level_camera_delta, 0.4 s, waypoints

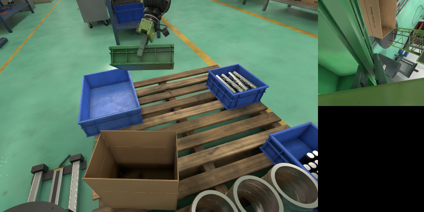R -100 315 625, -36 75 -56, -5 -61 -79, 15. Camera 977, -4 70 72, 100 5 0

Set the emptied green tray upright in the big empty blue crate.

R500506515505502500485
